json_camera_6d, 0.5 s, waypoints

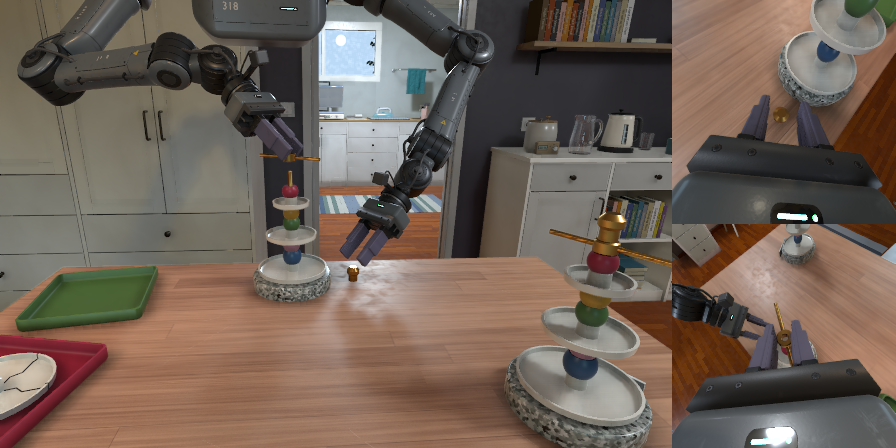R -83 -132 718, 65 74 -18, -51 26 -82, 23. L 39 60 809, -60 75 -27, -64 -24 73, 40. Base. Camera 1186, 1 -95 -30
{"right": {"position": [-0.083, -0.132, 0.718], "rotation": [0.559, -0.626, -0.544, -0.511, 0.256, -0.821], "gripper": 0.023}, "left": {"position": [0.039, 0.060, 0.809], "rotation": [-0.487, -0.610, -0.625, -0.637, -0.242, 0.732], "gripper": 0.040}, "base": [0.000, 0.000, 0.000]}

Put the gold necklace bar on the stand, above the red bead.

{"right": {"position": [-0.081, -0.123, 0.721], "rotation": [0.559, -0.626, -0.544, -0.512, 0.256, -0.820], "gripper": 0.012}, "left": {"position": [0.039, 0.062, 0.809], "rotation": [-0.488, -0.608, -0.626, -0.638, -0.241, 0.732], "gripper": 0.040}, "base": [0.000, 0.000, 0.000]}
